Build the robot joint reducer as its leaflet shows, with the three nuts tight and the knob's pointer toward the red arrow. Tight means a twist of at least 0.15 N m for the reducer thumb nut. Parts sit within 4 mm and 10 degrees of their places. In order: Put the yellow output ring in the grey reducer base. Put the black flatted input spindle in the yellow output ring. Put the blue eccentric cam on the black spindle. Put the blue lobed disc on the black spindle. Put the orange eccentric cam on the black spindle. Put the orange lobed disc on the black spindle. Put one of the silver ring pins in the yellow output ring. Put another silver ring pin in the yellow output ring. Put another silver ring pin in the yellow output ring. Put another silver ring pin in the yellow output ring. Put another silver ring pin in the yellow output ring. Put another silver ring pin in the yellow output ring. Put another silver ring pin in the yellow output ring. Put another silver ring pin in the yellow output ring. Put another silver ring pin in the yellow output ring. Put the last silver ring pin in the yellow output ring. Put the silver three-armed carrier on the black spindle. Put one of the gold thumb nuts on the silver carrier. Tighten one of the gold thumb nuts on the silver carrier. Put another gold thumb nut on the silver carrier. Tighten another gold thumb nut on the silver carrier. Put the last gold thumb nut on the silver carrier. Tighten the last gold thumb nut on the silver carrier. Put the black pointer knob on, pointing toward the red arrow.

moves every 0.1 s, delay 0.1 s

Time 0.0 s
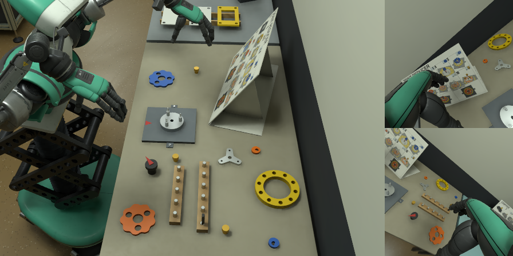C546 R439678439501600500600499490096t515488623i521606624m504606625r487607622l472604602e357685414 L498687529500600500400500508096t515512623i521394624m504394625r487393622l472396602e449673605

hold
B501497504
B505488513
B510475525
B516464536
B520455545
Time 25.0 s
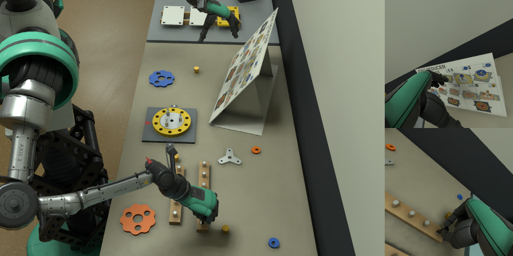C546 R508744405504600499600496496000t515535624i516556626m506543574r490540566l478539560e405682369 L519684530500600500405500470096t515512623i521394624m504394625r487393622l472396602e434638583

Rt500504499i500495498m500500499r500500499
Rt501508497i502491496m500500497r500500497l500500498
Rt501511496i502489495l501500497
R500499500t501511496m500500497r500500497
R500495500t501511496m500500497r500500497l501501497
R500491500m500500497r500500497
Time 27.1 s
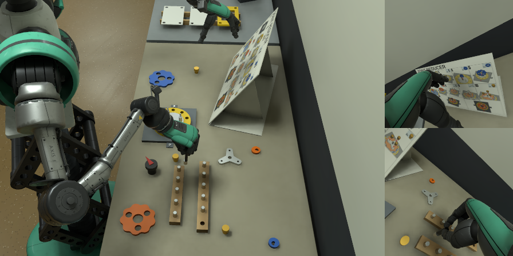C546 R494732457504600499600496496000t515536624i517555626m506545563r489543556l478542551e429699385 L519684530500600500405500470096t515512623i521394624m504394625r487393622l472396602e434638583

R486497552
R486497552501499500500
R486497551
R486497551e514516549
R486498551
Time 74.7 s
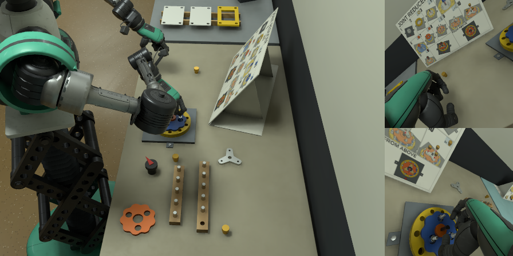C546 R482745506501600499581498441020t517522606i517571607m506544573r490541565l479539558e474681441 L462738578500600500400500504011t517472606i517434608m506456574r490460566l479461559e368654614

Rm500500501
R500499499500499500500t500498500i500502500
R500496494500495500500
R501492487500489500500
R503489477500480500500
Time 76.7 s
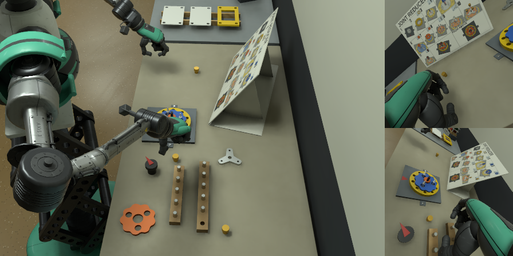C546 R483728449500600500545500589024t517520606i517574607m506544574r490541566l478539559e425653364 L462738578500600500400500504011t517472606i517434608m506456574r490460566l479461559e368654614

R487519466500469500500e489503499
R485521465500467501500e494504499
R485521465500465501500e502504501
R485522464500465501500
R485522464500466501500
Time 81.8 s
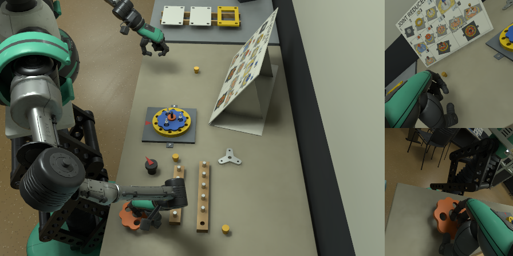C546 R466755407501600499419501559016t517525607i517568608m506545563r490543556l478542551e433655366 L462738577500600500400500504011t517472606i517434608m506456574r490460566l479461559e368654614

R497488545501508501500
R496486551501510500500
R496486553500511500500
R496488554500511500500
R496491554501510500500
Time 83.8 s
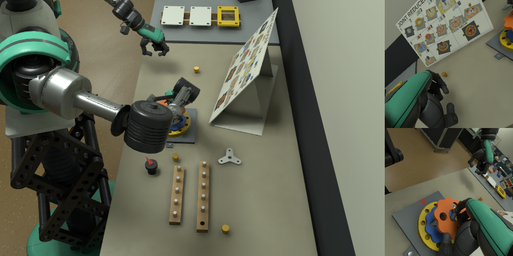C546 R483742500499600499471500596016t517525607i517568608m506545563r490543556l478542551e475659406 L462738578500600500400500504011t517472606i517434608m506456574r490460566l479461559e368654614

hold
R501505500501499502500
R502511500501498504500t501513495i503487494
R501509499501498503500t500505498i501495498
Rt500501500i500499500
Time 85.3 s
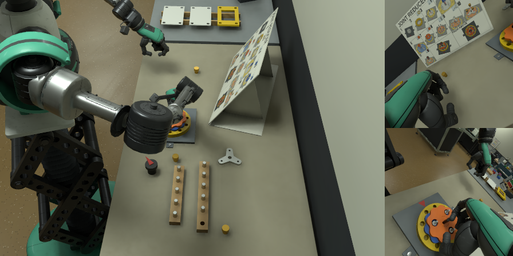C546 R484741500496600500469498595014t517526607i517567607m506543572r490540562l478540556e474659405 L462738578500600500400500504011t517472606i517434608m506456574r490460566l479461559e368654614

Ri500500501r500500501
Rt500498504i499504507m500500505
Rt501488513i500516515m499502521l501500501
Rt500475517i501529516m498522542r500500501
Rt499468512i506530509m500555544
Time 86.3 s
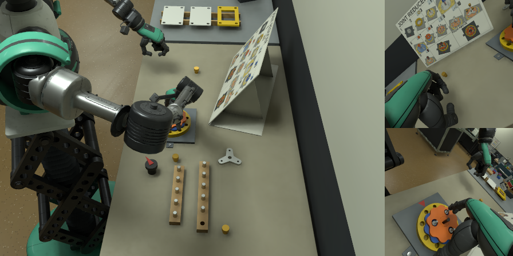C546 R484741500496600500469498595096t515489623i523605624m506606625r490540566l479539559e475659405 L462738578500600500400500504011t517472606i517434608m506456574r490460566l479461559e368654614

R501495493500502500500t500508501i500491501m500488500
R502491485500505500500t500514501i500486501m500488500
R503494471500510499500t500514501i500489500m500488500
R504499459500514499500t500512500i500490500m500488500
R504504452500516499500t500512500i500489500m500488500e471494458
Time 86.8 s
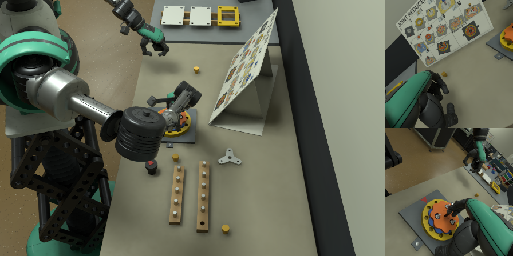C546 R485738489497600501482499598069t515505625i524589626m506588625r490540566l479539559e468657393 L462738578500600500400500504011t517472606i517434608m506456574r490460566l479461559e368654614

R504507449501517499500t500513500i500489500m500488500e467494460
R505508449501517499500t500511500i500490500m500488500
R505508450500517499500t500510500i500488500m500488500
R504509452500517500500t500509500i500487500m500488500
R504508455500515499500t500510500i500488500m500493500
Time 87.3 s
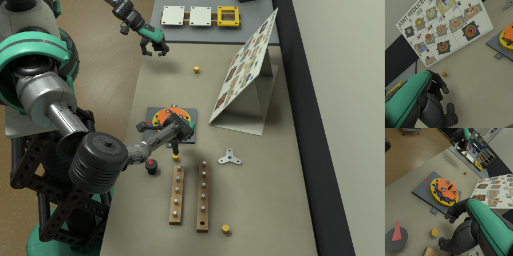C546 R488743462500600503514497599033t515522625i524570626m506569626r490540566l479539559e448655374 L462738578500600500400500504011t517472606i517434608m506456574r490460566l479461559e368654614

R503507466500511499500t500509500i500493500m500494500
R503507478500507500500t500503499i500496499m500497499
R502505489499504500500t501512496i499492497m500491497r500501498l500501498
Rt500501500i500498500m500499500r500501500l500501500
R500499500500500500500t501509498i500496499m500497499r500500498l500500499
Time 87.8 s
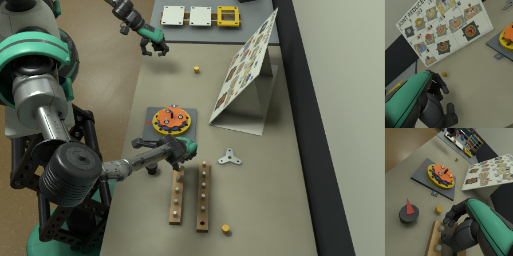C546 R489746451501600503527497596010t515534623i523559624m506560624r490541565l478539558e440655369 L462738578500600500400500504011t517472606i517434608m506456574r490460566l479461559e368654614

Rt501513496i499494498m500495498r500500497l501500498
Rt500498500i500502500m500501500r500500501l501500501
R500501500t499492503i501506502m500504502l500500502
R501505502r500500502l500500502
R500510504t500498502i501500501m500499501
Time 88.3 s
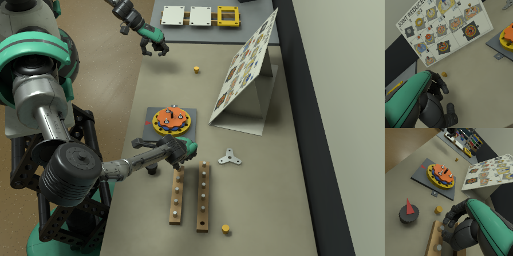C546 R489746451501600503527497596015t515532624i524562625m506562625r490540566l479539559e441655370 L462738577500600500400500504011t517472606i517434608m506456574r490460566l479461559e368654614

R500512503t500506500i500495500m500495500
R500511501t500507500i500494500
R500506500t500506500i500494500m500495500
Rt500505500i500494500m500495500
Rt500503499i499498499m500499500
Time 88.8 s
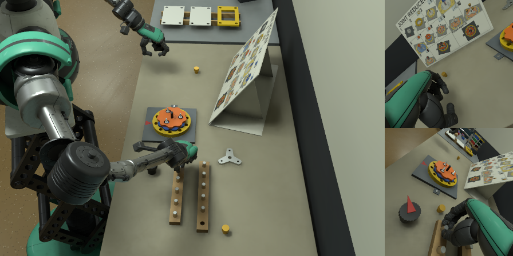C546 R489750452501600503527497596005t515537625i524556626m506556626r490540566l479539559e444656371 L462738578500600500400500504011t517472606i517434608m506456574r490460566l479461559e368654614

Rt501508497i499497498m500498498r500500499l500500499
R500501500t501512495i498496497m500497497r500500497l500500497
Rt501512495i499494498m500495497l501500497
Rt501511496r500500497
Rr500500497l501501498
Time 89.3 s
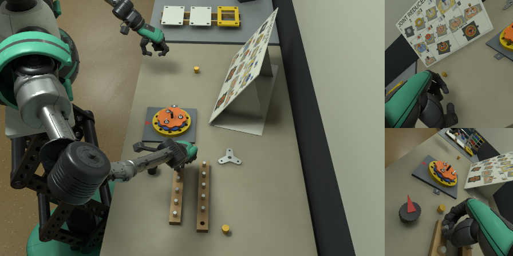C546 R489751452501600503527497596003t515539624i524557625m507557625r490540563l479539557e444656371 L462738578500600500400500504011t517472606i517434608m506456574r490460566l479461559e368654614

R500497500i498494498l500500498
R500494500r500500497l500500498
R500490500r500500497l500500498
R500486500
R499486505m499495498r499501498l500501498
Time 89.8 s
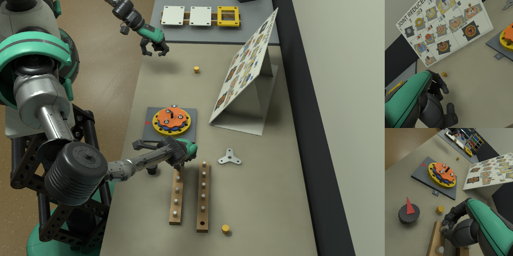C546 R489747452501600503526497596003t515539624i524556626m507557625r491540559l479540553e442655370 L462738578500600500400500504011t517472606i517434608m506456574r490460566l479461559e368654614

R497490514
R495494527500499500500
R493494539r500501499l500501499e525500515
R490494548500499500500
R490493552500499500500
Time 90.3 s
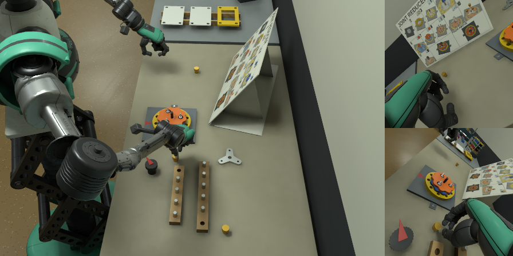C546 R486743465501600503526497597003t515539624i524556626m506556625r490541557l478541552e448656374 L462738577500600500400500504011t517472606i517434608m506456574r490460566l479461559e368654614

R488493553500499500500r500501499
R489493551500499500500
R491498540
R495505524501500500500e515506519
R497508511
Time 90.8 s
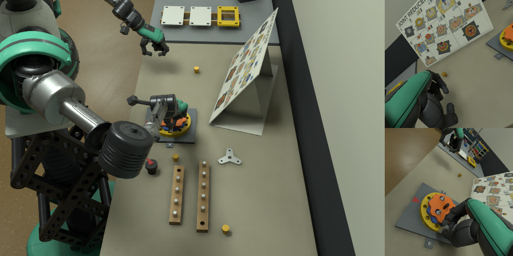C546 R481742491500600502524498597003t515539624i524556626m506556625r490542556l478542551e465659390 L462738578500600500400500504011t517472606i517434608m506456574r490460566l479461559e368654614

hold
hold
hold
R500500500
hold
hold
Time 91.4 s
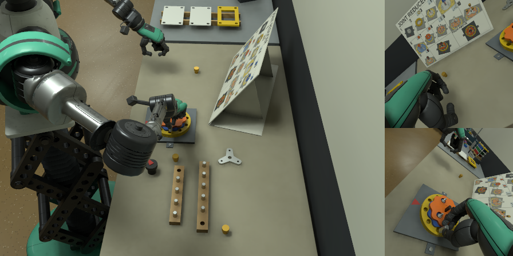C546 R481743492501600503524497597003t515539624i524556626m506556625r490542556l478542551e466660391 L462738578500600500400500504011t517472606i517434608m506456574r490460566l479461559e368654614

R501500500
hold
hold
hold
R499502500503500500500
R497505500506500500500
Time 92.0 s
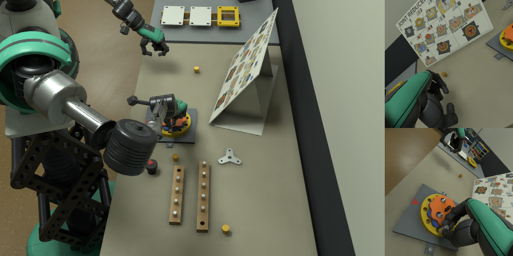C546 R481744492501600505524495597003t515539624i524556626m506556625r490542556l478542551e466661391 L462738578500600500400500504011t517472606i517434608m506456574r490460566l479461559e368654614

R497506500
R499505500
R500505500
R500505500
hold
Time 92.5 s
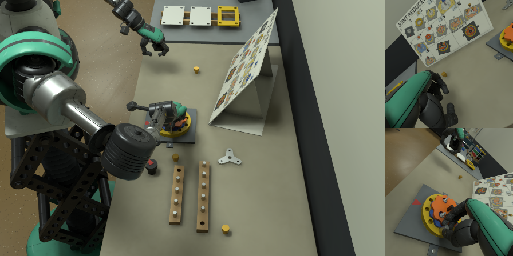C546 R481746492501600508524492597003t515539624i524556626m506556625r490542556l478542551e465662390 L462738578500600500400500504011t517472606i517434608m506456574r490460566l479461559e368654614

hold
hold
Rt501505499i499496499m500498499
Rt500499500i500499500m500499500
Ri500501500m500501500
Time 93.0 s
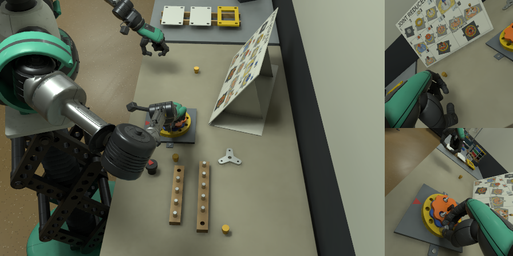C546 R481747492501600508524492597004t515537624i524556626m506557625r490542556l478542551e465663391 L462738578500600500400500504011t517472606i517434608m506456574r490460566l479461559e368654614

Rt500499500i500502500m500502500
Rt500499500i500503500m500503500
Rt500498500i500503500m500503500
Rt500498500i500503500m500503500
Rm500501500
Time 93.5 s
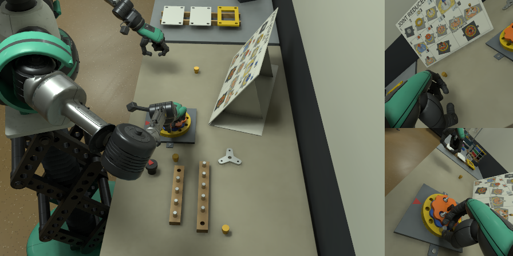C546 R481747492501600508524492597009t514535624i524560626m506560625r490542556l478542551e465663391 L462738578500600500400500504011t517472606i517434608m506456574r490460566l479461559e368654614

hold
Rm500499500
R500497500
R500493500
R500489500t500499500r500500503l500499501
R500488500m500501500r500499504l500498505
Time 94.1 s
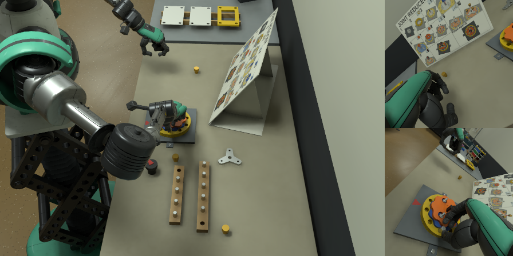C546 R481745492501600508524492597011t514534624i524561626m506560625r490542556l478542551e465662390 L462738578500600500400500504011t517472606i517434608m506456574r490460566l479461559e368654614

R502490497t501497500i500502500m500503500r500497504l500499504
R506493493r500499505l500499503
R513498484i500501500r500499505l500500502
R522501474499501500500t500499500
R528503467498501500500l501500502
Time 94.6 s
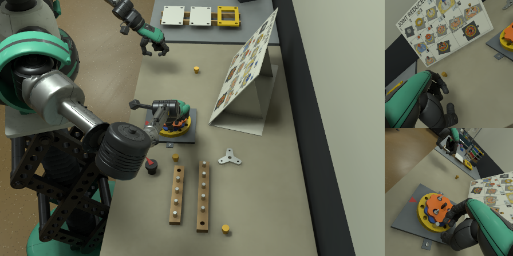C546 R486741485501600508524492597016t515531624i524563626m506563625r490540564l478540557e462657386 L462738578500600500400500504011t517472606i517434608m506456574r490460566l479461559e368654614

R530504464498501500500r500500502
R531504463498501500500r500500501l500500502
R531504463l500500502
R531504465498500500500
R530504466498501500500l501499501
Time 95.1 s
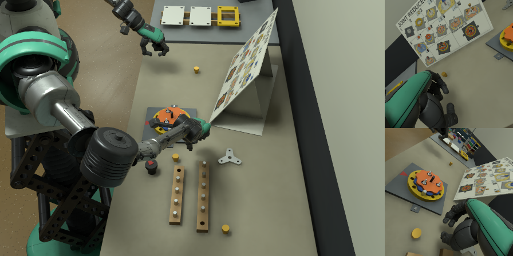C546 R501743467501600505526495596017t515531624i524563626m506563625r490540566l478540559e457656381 L462738578500600500400500504011t517472606i517434608m506456574r490460566l479461559e368654614

R524504471498501500500
R516505480
R509504489
hold
hold
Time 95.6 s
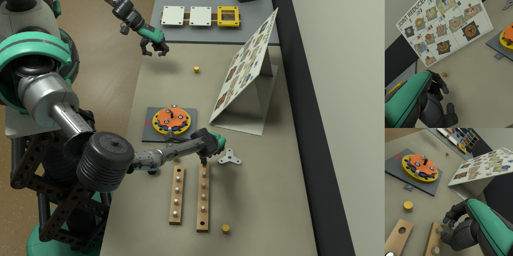C546 R510746456501600503527496596017t515531624i524563626m506563625r490540566l479539560e455658379 L462738578500600500400500504011t517472606i517434608m506456574r490460566l479461559e368654614

hold
hold
R498505500e503498502
R496510500t500502500i500496500m500498500
R497512499t500505500i500494500m500496500
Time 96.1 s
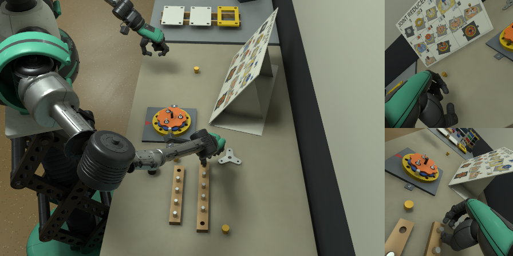C546 R510748456501600503526497596016t515531624i524562626m506563625r490540566l479539560e456657380 L462738578500600500400500504011t517472606i517434608m506456574r490460566l479461559e368654614

R499511499i500494499m500496500
R500506500t500504500i500493499m500496500
Rt500504500i500494500m500496500
Rt500499500i500501500m500496500
Rt500499500m501495500
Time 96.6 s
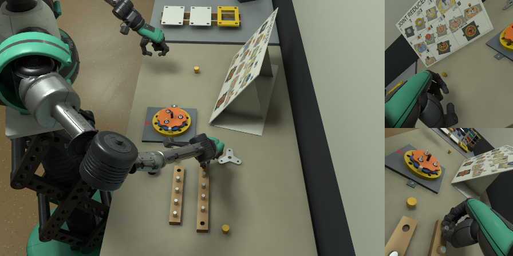C546 R509751456501600503527497596005t515535625i524555626m506557625r490540566l479539560e457658381 L462738578500600500400500504011t517472606i517434608m506456574r490460566l479461559e368654614

Rt500504499i499497499m500500499
Rt501510498i499493499m500499499r500500499l500501498
Rt500509498i499494499m500500499r500500497l500500497
R500496500m500498499
R500492500t501508497i499494498m500497498r500500497l501500497
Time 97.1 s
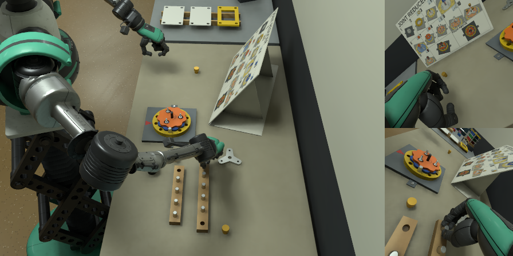C546 R509751456501600503527497596004t515537625i524555626m506557625r490540564l479539558e457658381 L462738578500600500400500504011t517472606i517434608m506456574r490460566l479461559e368654614

R500487500t502509497r500500497
R499485501r500500497l501501498
R497487508t502508498i498495498r500500497l500500498
R493491517
R488491529r500501498l500500498
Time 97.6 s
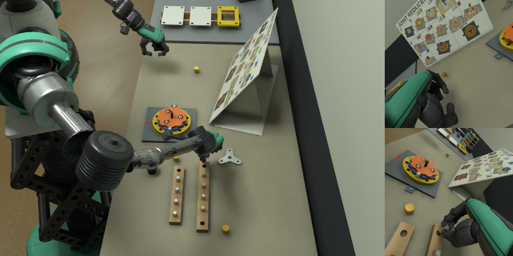C546 R508744459501600503527497596002t515537624i524554626m506557625r491540560l479539554e456656380 L462738577500600500400500504011t517472606i517434608m506456574r490460566l479461559e368654614

R484490540500499500500
R482489546e519492518
R481489547m500497499r499501498l500501499e522490523
R481488547500499500500
R480489547
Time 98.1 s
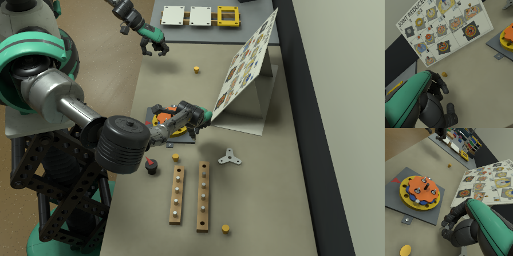C546 R499739483501600503525497597003t515538624i524554626m506557625r490541557l479540552e466653390 L462738578500600500400500504011t517472606i517434608m506456574r490460566l479461559e368654614

R480488548i498494498r500502499l500501499
R480489548
R481494547
R481500546501499500500e517507537
R482509544e515510539
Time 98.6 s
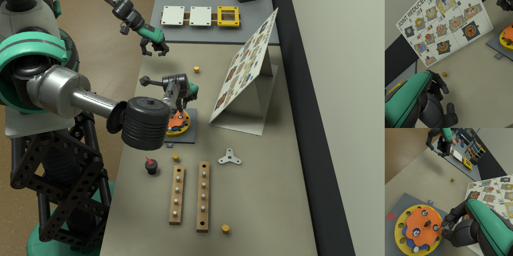C546 R488735509500600503524497597003t515537624i524554626m506557625r490543556l478541551e476654407 L462738578500600500400500504011t517472606i517434608m506456574r490460566l479461559e368654614

R483515540t502509497i499493498m500496499e511517536
R488518527t502510496i498492497
R494517513t502511496m499495498
R498510504
hold
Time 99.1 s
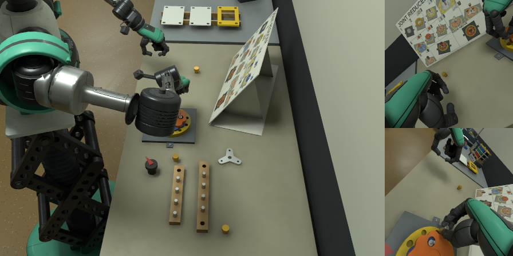C546 R483743521500600503524497597002t515538624i524553626m506556625r490543556l478541551e479662419 L462738578500600500400500504011t517472606i517434608m506456574r490460566l479461559e368654614

hold
hold
R499502498
R497504497
R498505498
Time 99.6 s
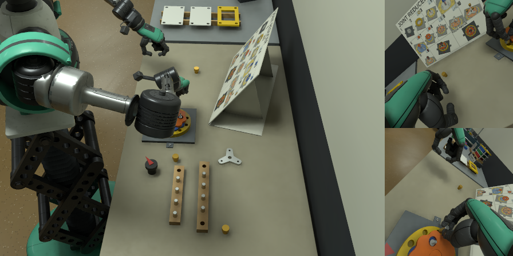C546 R483744521501600503524497597002t515538624i524553626m505556625r490543556l478541551e479662419 L462738578500600500400500504011t517472606i517434608m506456574r490460566l479461559e368654613

R499505499
R500506499
R500505500
R500503500
hold
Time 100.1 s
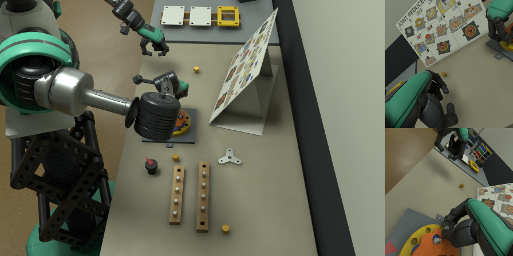C546 R482746521501600503524497597002t515538624i524553626m505556625r490543556l478541551e478664419 L462738578500600500400500504011t517472606i517434608m506456574r490460566l479461559e368654614

hold
Rt501505499i499496499m500498500
Rt500499500i500499500m500499500
Ri500501500m500501500
Rt500498500i500501500m500502500
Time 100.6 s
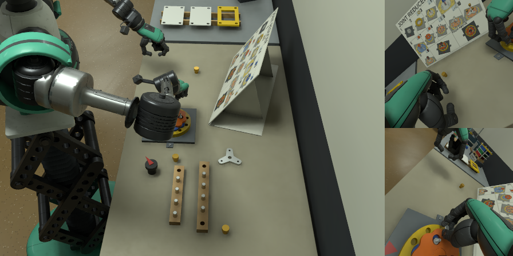C546 R482746521500600503524497597004t515536624i524554626m505556625r490543556l478541551e478664419 L462738578500600500400500504011t517472606i517434608m506456574r490460566l479461559e368654614

Rt500498500i500502500
Rt500497500i500503499m500503499
Rt500495500i500504499m500504499
Rt500495500i499503499
Rt500495500i499502500m500501500
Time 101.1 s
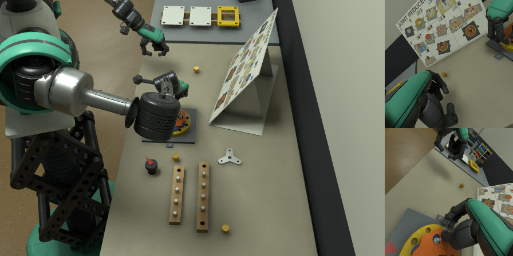C546 R482746520500600503524497597012t515533624i524559625m505562624r490543556l478541551e478664419 L462738578500600500400500504011t517472606i517434608m506456574r490460566l479461559e368654614

Rm500499500
R500498500t500497501
R500493500m500499500
R500489500t500500501i500501500r500499501l500499501
R500487500t500503500i500502500r500498504l500499504
